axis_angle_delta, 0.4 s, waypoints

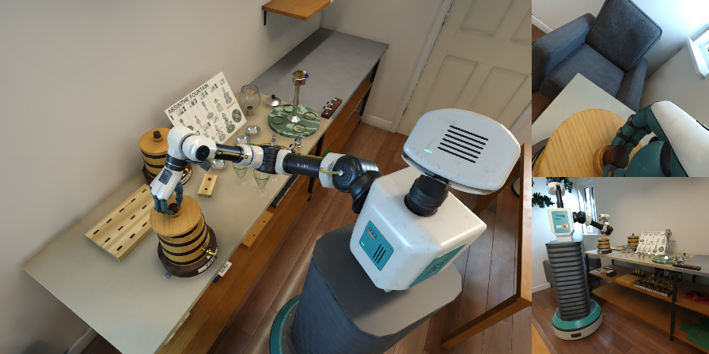R 486 -415 1090, 1 0 -100, 86 52 1, 19, tips 17 29 125, 20 64 125, 4 62 125, -10 40 66, -22 39 60. Base. Camera 477 213 1857, -30 -61 -74, -91 42 3

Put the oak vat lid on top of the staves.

position: 0.2 -0.3 -0.1; rotation: -0.10 0.99 0.05 0.1; gripper: 0.5; thumb: 0.1 2.2 -0.8; index: -0.1 -1.5 -0.5; middle: 0.0 -0.7 -0.3; ring: 0.0 0.0 0.0; little: 0.1 0.0 0.0
base: -0.2 0.3 -0.7
